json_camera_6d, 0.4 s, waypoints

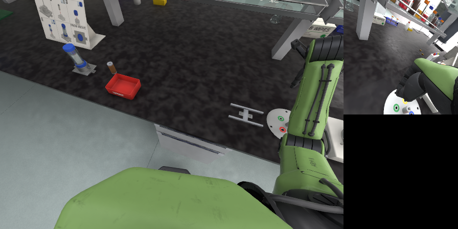R 516 -124 535, 1 44 90, 96 -24 11, 0, tips 14 42 123, 17 54 125, 6 44 68, -10 42 60. Base. Camera 1405, 0 -49 -87
{"arm": {"position": [0.516, -0.124, 0.535], "rotation": [-0.266, -0.862, 0.431, 0.964, -0.245, 0.105], "gripper": 0.000, "thumb": [0.014, 0.042, 0.123], "index": [0.017, 0.054, 0.125], "middle": [0.006, 0.044, 0.068], "ring": [-0.010, 0.042, 0.060]}, "base": [0.000, 0.000, 0.000]}

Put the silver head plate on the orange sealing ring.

{"arm": {"position": [0.521, -0.115, 0.539], "rotation": [-0.237, -0.868, 0.436, 0.971, -0.221, 0.087], "gripper": 0.000, "thumb": [0.015, 0.042, 0.123], "index": [0.017, 0.054, 0.125], "middle": [0.006, 0.044, 0.069], "ring": [-0.010, 0.041, 0.061]}, "base": [0.000, 0.000, -0.002]}
